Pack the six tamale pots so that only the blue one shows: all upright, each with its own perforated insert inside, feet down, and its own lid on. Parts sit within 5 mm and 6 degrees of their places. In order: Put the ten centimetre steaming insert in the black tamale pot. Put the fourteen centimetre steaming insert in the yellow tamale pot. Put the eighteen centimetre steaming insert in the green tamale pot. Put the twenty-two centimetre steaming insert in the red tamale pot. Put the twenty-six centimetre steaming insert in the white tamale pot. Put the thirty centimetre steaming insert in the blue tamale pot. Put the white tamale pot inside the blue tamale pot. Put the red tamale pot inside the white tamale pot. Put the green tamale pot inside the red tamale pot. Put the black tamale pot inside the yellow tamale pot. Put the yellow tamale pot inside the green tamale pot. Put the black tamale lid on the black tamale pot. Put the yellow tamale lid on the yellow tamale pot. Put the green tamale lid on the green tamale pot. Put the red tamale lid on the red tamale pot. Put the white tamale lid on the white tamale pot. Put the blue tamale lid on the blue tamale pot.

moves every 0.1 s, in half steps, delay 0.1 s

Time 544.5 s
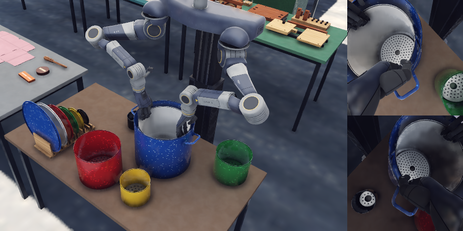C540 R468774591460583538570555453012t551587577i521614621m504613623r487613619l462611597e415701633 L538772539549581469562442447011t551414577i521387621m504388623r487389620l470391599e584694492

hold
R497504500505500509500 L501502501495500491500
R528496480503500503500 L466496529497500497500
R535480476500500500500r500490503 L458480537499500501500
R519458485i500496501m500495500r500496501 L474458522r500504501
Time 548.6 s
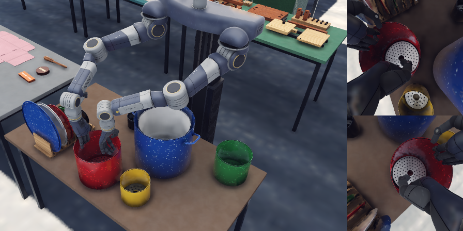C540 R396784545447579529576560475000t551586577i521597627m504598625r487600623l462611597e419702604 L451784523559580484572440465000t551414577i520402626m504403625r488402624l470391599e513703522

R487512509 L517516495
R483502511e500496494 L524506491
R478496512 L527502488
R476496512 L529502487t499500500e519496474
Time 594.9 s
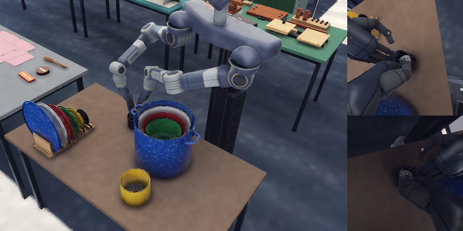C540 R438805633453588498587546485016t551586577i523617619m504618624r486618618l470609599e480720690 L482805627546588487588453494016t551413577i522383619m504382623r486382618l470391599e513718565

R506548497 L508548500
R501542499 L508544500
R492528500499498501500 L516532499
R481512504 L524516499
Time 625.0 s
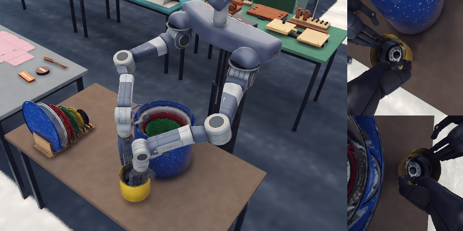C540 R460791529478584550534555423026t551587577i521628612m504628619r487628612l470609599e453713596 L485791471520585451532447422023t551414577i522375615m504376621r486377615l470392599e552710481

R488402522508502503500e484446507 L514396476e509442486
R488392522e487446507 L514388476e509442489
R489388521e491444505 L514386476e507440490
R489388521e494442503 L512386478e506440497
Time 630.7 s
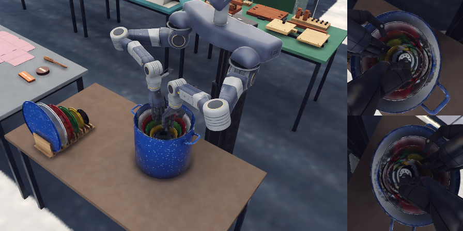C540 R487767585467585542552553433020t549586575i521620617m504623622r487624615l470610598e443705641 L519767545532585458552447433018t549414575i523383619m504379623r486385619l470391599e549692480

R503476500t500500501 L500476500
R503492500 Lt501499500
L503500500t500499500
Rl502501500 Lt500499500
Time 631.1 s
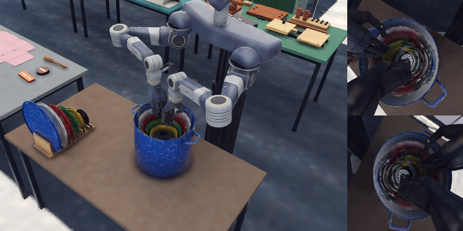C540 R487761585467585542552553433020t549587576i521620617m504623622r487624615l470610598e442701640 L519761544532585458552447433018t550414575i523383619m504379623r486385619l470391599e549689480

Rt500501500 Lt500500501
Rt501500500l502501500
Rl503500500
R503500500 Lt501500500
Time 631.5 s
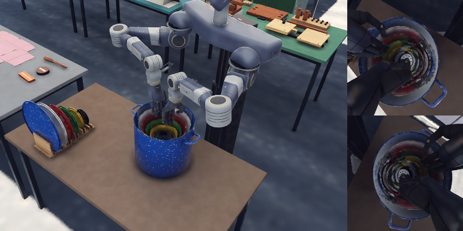C540 R487761585467584542552554433019t550587576i521620617m504623622r487624615l470610598e442701640 L519761545533584457552446433017t550413576i523383619m504379623r486385619l470391599e549689480

Rl502501500 Lt501500500
Rl503500500
Rt501499500
hold
Rl503500500 Lt501500500i500499499
Lt501495500i501492495m500495498r500499499
Rt499500500 Lt504490502i502483487m500488494r499491495l500496497
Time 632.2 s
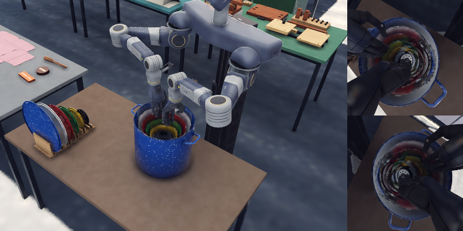C540 R487762585467584542552554433021t551586576i521620617m504623622r487624615l470610598e442701640 L519761545533584457552446433018t551413576i523382619m504379623r486385619l470391599e549689480

Lt504486500i503481485m500479489r497480488l496492494
Lt504488498i503483484m500478486r497480487l493490491
Rt499501499 Lt500492496m501484489r498486490l492491491
Lt500497498i501494494m501492493r499490491l494494493
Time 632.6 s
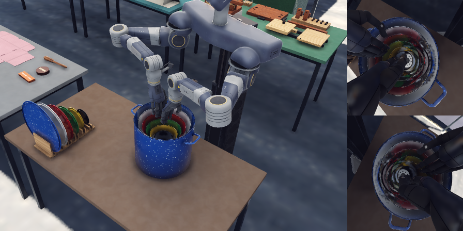C540 R487762585467584542552554433020t550586576i521620617m504623622r487624615l470610598e442701640 L519761545533584457552446433026t558399576i526360601m504355609r484365607l465383593e549689480

Lt498500501i500499499m500496496r499493493
Lt499505507i501507507m500519513r500503502
Rt501500501 Lt495511513i502516515m500569520r502547521l501517511
Lt488517516i502521517m501603486r506594502l509560511
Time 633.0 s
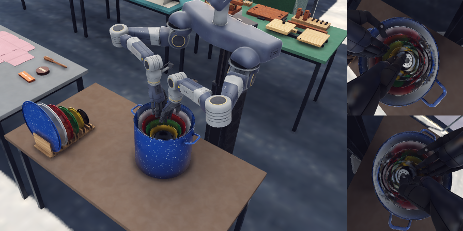C540 R487762585467584542552554433020t549587575i521620617m504623622r487624615l470610598e442701640 L519761545533584457552446433023t556400579i527361602m504362614r483362604l461381590e549689480

Lt477519512i501523515m501583448r507593455l516580480
Lt482513506m501538442r505553439l513558454
Rt501500501 Li500511505l509521458
Ll503501482
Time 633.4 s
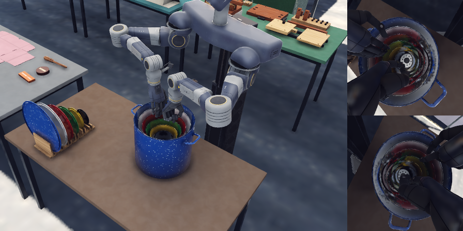C540 R487762585467584542552554433020t550587576i521620617m504623622r487624615l470610598e442701640 L519761545533584457552446433000t534419594i529386620m505460569r490463566l477463567e549689480

Rt500501500 Lt500502501m500500497r500499496l501500495
R497492503500502500500t500501500l500499501 L500502506500498500500l500499496
R487478509497506500500t500500499 L497510520497494500500t500502500l500499497
R473462517493512498500t500499500 L493518531494486503500
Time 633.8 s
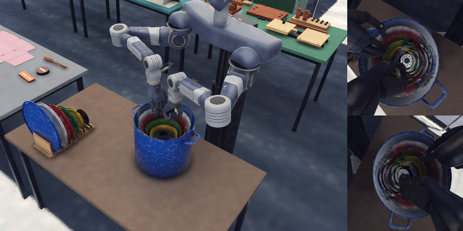C540 R487760585468585542551553433019t551587576i521620617m504623622r487624615l470609599e442700641 L519762545533584458552446434000t533421595i529390621m505460564r490462558l478463556e549689481

R454448527490520498500 L490524536491476503500
R439436535489526500500 L490528534490470504500
R431430540487530498500 L492528529489470505500
R425428543486532497500e553484606 L495526524489468505500
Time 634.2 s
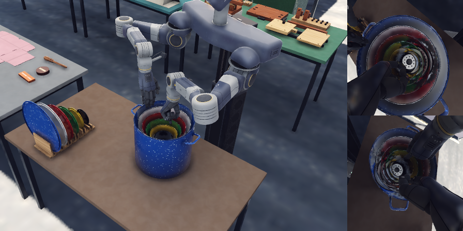C540 R476748591475588540540547421020t551586576i521620617m504623622r487624615l470609599e447697658 L517768552539582459564443448000t533422594i529390621m505460564r490462558l478462555e539692486

R424428544486532497500e555486588 L497526520490468504500
R422428543486534497500e553490574 L495528518490468504500
R422430543486534497500 L497530517489468505500
R421432544487534498500 L497534517489468505500
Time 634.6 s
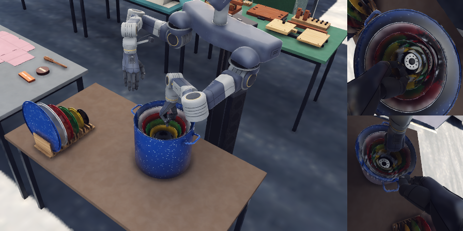C540 R459733600487593534520536409020t551586576i521620617m504623622r487624615l470609599e459695679 L515774557547580462576442470000t533422594i529390621m505460564r490462558l478462555e530695493

R421434544484534498500 L498538516489468502500e471524533
R419434545484536498500 L498542513489468502500e473524533
R421436547486536497500 L498552513490468504500e478534535
R424442544487534498500 L498562510491474505500e483540532
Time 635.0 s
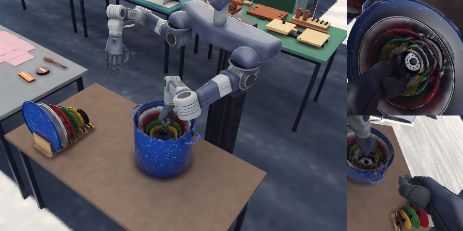C540 R441719610498597524495524403020t551586576i521620617m504623622r487624615l470609599e467694687 L515783560554578468581442495000t533422594i529390621m505460564r490462558l478462555e523700501

R429450541487530498500 L500568506494484503500e489540527
R441466533489526500500 L501562504497490503500
R458486525492520500500 L501548501
R475498515494512500500 L503532500
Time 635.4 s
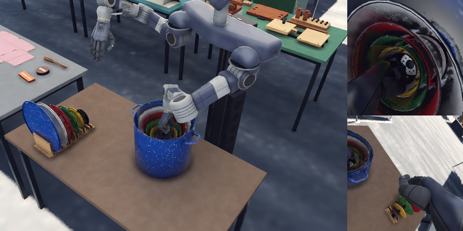C540 R426710618504599515475515404020t551586576i521620617m504623622r487624615l470609599e469692689 L514797562556578471582443507000t533422594i529390621m505460564r490462558l478462555e521709507

R491502505499506501500
R501500501
hold
hold
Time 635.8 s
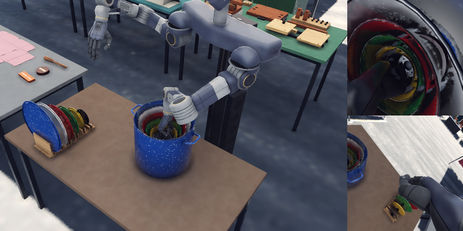C540 R423710619504599513470514405020t551586576i521620617m504623622r487624615l470609599e470693689 L514799562556578471582444507000t533422594i529390621m505460564r490462558l478462555e521712508

hold
Rt500501500
R503498497 L503500497
hold
R504498499
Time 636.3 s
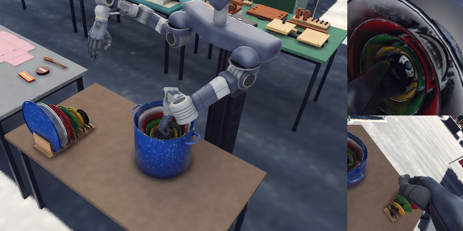C540 R423710619504599513471514405019t551587576i521620617m504623622r487624615l470609599e470693689 L514799562556578471582444507000t533422594i529390621m505460564r490462558l478462555e521712508

hold
hold
L503512500
R504498499 L503524500
L503524500
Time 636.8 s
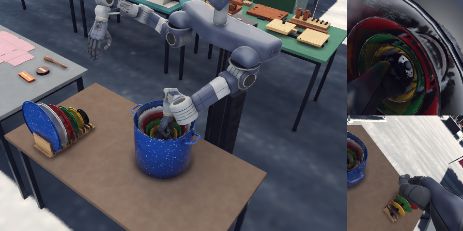C540 R424710619504599513471514405019t551587576i521620617m504623622r487624615l470609599e470693689 L514801562556578471582444507000t533422594i529390621m505460564r490462558l478462555e521712508

L501520499
L502516496
L500512494
L500506494
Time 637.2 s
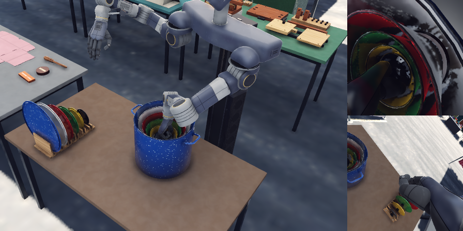C540 R424710619504599513471514405019t551587576i521620617m504623622r487624615l470609599e470693689 L514806561556578471582444507000t533422594i529390621m505460564r490462558l478462555e522715508

L499502493
L499500490
L499498490
L499498490e499490496
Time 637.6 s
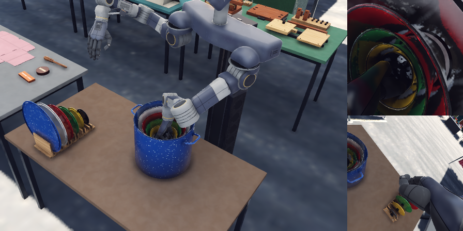C540 R424710619504599513471514405019t551587576i521620617m504623622r487624615l470609599e470693689 L513806560556578471582444507000t533422594i529390621m505460564r490462558l478462555e522715508

Re500496500 L499498493
hold
L501500499
hold
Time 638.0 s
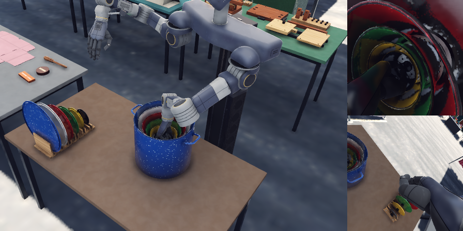C540 R424710619504599513471514405019t551587576i521620617m504623622r487624615l470609599e470692690 L513806559556578471582444507000t533422594i529390621m505460564r490462558l478462555e522714507

hold
L507494507
L511488515
L509476513
L505468509
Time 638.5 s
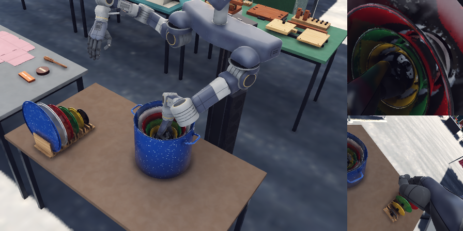C540 R424710619504599513471514405019t551587576i521620617m504623622r487624615l470609599e470692690 L514805560556578471582444507000t533422594i529390621m505460564r490462558l478462555e522714508

L504478504
L504492502
hold
hold
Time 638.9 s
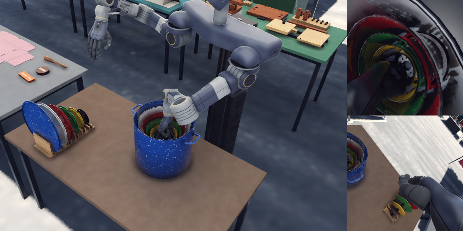C540 R424710619504599513471514405019t551587576i521620617m504623622r487624615l470609599e470692690 L514801561556578471582444507000t533422594i529390621m505460564r490462558l478462555e521712507

L501476499
L503452500
L503430500e498462489
L503416500e496448487
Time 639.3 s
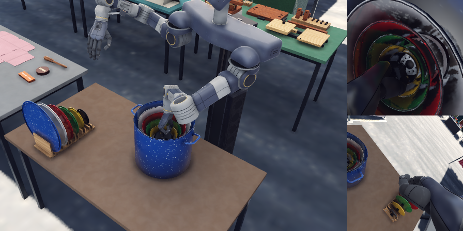C540 R424710619504599513471514405019t551587576i521620617m504623622r487624615l470609599e470692690 L514794561556578471582444507000t533422594i529390621m505460564r490462558l478462555e522710506

L503408500e499448487
L503408500e503454486
L504408499e505452487
L504408499e503452492
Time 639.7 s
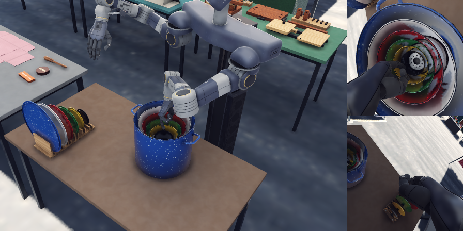C540 R424710619504599513471514405019t551587576i521620617m504623622r487624615l470609599e470692690 L514774561555578471583444507000t533422594i529390621m505460564r490462558l478462555e522699503

L503410500e504452496
L503416500e504456499
L503432500
L503450500
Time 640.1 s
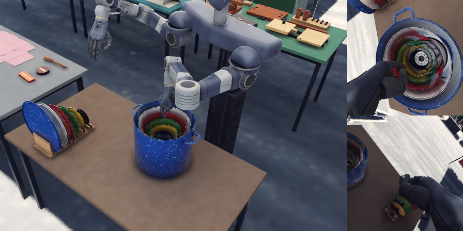C540 R424710619504599513471514405019t551587576i521620617m504623622r487624615l470609599e470692690 L514755561555578471583444507000t533422594i529390621m505460564r490462558l478462555e523688501

L503474500
hold
L503500500
hold
hold
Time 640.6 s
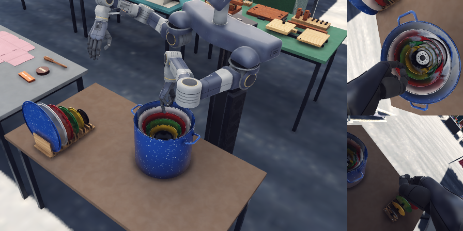C540 R424710619504599513471514405019t551587576i521620617m504623622r487624615l470609599e470692690 L514750561556578471582444507000t533422594i529390621m505460564r490462558l478462555e523685501

Lt500506508i498500500m500500501
Lt497526524i493501502m500499503r500500502
Lt490564531i489503502m501498507r500500504l501500501
Lt486575521i490505502m501499507r500498506l501500502
Lt486561506i493504501m501499506l501499504
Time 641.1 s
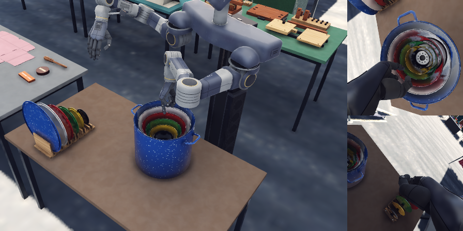C540 R424710619504599513471514405019t551587576i521620617m504623622r487624615l470609599e470692690 L514750561556578471582444507010t530449618i522390623m506459567r490462560l478462555e523685501

Lt490534496m500498504r500499503
hold
Lt498506498r500500501
hold
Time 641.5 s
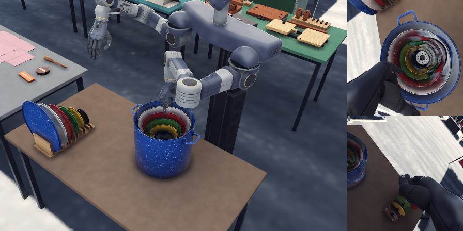C540 R424710619504599513471514405019t551587576i521620617m504623622r487624615l470609599e470692690 L514750561556578471582444507069t515510624i515394624m506457574r490461565l479462559e523685501

B500497501
B500490503
B499483506
B498477508
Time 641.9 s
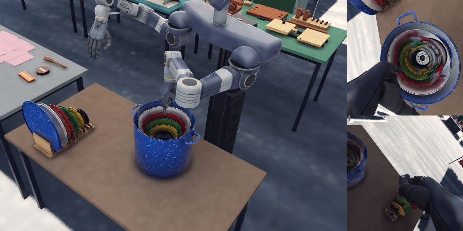C540 R423710619504599513471514405019t551587576i521620617m504623622r487624615l470609599e468692691 L514750562556578471582444507072t515512623i515394624m506456574r490460565l479461559e523685502

B498470510
B499464511
B499459513
B498455515
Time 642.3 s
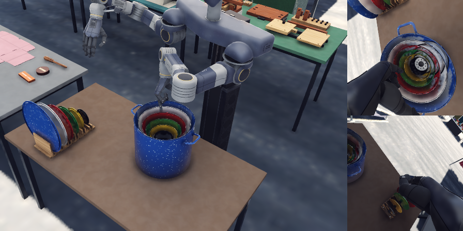C540 R415710626504599513474514405019t551587576i521620617m504623622r487624615l470609599e459692698 L508750571556578473582444510072t515512623i515394624m506456574r490460565l479461559e518685512

B498451517
B498447518
B497444518
B497441519
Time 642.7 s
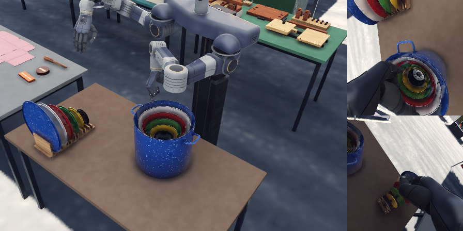C540 R401710635503599514479514403019t551587576i521620617m504623622r487624615l470609599e441692710 L496750585558578476582444514072t515512623i515394624m506456574r490460565l479461559e510685526

B498440520
B498439520
B498440520
B498441520
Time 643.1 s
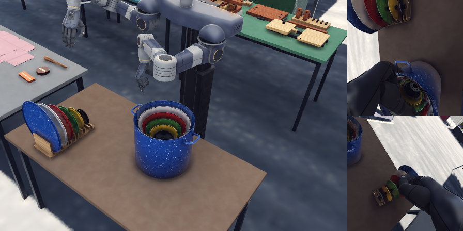C540 R384710647502599514484514402019t551587576i521620617m504623622r487624615l470609599e419692723 L482750603559578479581444519072t515512623i515394624m506456574r490460565l479461559e499685545

B498442519
B497444518
B497448517
B498452516
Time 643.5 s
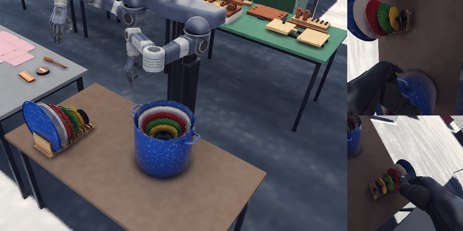C540 R366710657501599514490514401019t551587576i521620617m504623622r487624615l470609599e397692735 L466750618560578483579444523072t515512623i515394624m506456574r490460565l479461559e487685561

B498456514
B498461513
B499467511
B499473509
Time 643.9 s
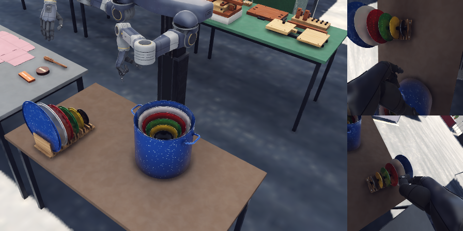C540 R352710664501599514495514401019t551587576i521620617m504623622r487624615l470609599e380692743 L454750630561578485578444527072t515512623i515394624m506456574r490460565l479461559e478685574

B499479507
B499486505
B500493503
hold
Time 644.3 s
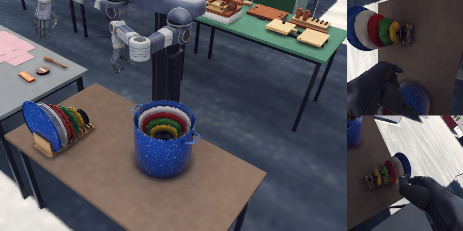C540 R345710667501599514497514401019t551587576i521620617m504623622r487624615l470609599e371692747 L448750635561578487577444529072t515512623i515394624m506456574r490460565l479461559e473685579

hold
hold
hold
hold
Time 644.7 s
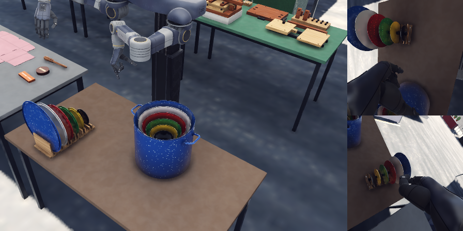C540 R345710666500599514497514401019t551587576i521620617m504623622r487624615l470609599e370692747 L448750635561578487578444529072t515512623i515394624m506456574r490460565l479461559e473685580

hold
hold
hold
hold
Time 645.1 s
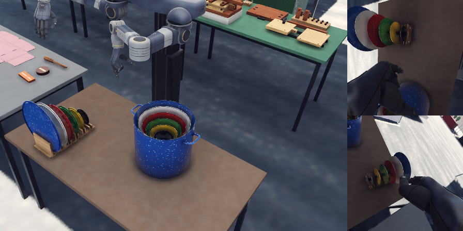C540 R345710667501599514497514401019t551587576i521620617m504623622r487624615l470609599e371692747 L448750635561578487577444529072t515512623i515394624m506456574r490460565l479461559e472685580

hold
L492508488494508500500t500487502i500508502
L477520475489520500500t500483502i500511502
L463532463483530499500t500485501i500512501
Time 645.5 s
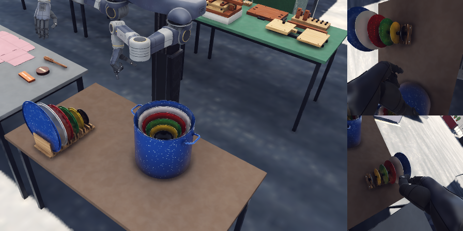C540 R345710667500599514497514401019t551587576i521620617m504623622r487624615l470609599e370692747 L447751634561578484578444528068t515510624i515397625m506456574r490460565l479461559e472685580

L453542456479538501500t500490500i500506499
L449548457474544502500t500490499e472500523
L446552463474546502500t500488500i500507499e469500526
L446554471474546502500t500489500i500510500e463508534
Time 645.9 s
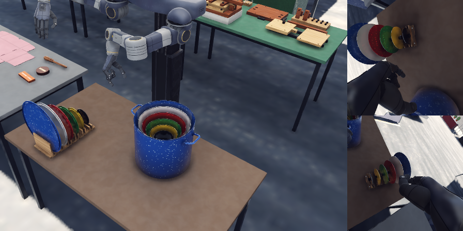C540 R345710667500599514497514401019t551587576i521620617m504623622r487624615l470609599e370692747 L437760624554573457583447514043t515492625i515410626m506456574r490460565l479461559e468686584

L447558478472546502500t500497500i500511500
L447560490472548502500t500498500i500510500
L446560498474548502500t500499500i500505500
L446562504474546502500t500498500i500503500
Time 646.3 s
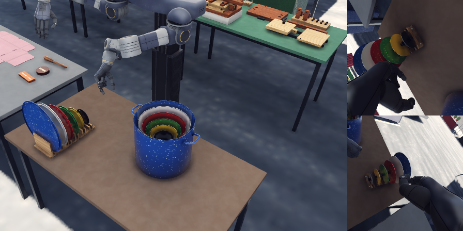C540 R345710667500599514497514401019t551587576i521620617m504623622r487624615l470609599e370692747 L423772618533560428585448495029t515483625i515422626m506456574r490460565l479461559e459689592

Re497500500 L447566511474546502500t500498499i500505499e460534557
L447570522474548502500t501493499i501510499m500500498r500499498l500499499e468552554
L447572531474548502500t500499500i499500500m500500501r500499501l500500501e484580542
L449578537476546501500i500496500m500500501l500500501e497598538
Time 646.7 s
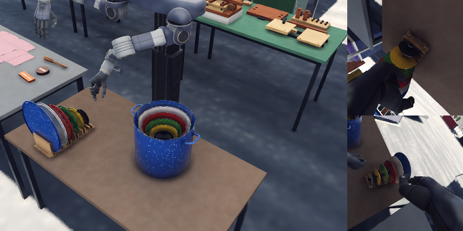C540 R345710667500599514497514401019t551587576i521620617m504623622r487624615l470609599e370692747 L409786619504544410580445477022t515480624i516429625m506456574r490460565l479461559e451698603

L451582541476544501500i499495500e507606543
L455584545479540501500i500498500e511598550
L460586545482536501500t500501500e515590554
L471590536486528502500
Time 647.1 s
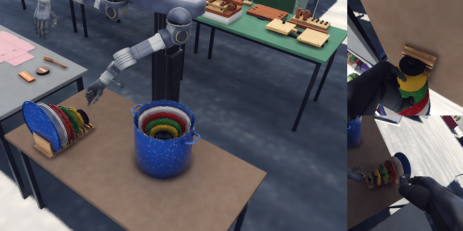C540 R345710667500599514497514401019t551587576i521620617m504623622r487624615l470609599e370692747 L397803628475527407570439463024t515480624i515426625m506456575r490459566l479461560e452720613

L482590525491518503500
L491574514497510500500
L500554506
L503528500
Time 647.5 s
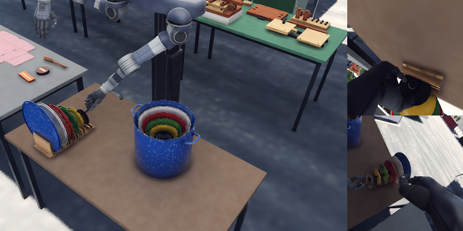C540 R345710667500599514497514401019t551587576i521620617m504623622r487624615l470609599e370692747 L391821634461519410564435459025t515481624i515425625m506456575r490459566l479461560e455734626

hold
L503500500501500501500
hold
hold
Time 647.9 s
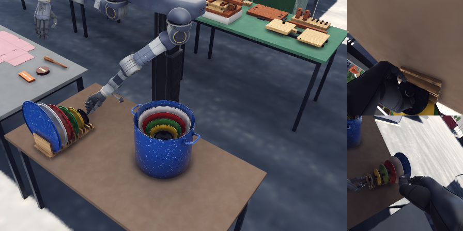C540 R345710667500599514497514401019t551587576i521620617m504623622r487624615l470609599e370692747 L391825634461520410564436458025t515481624i515425625m506456575r490459566l479461560e456737628

L495498491501502499500
L486498483
L485498478e507502488
L488498481503500500500e509506486
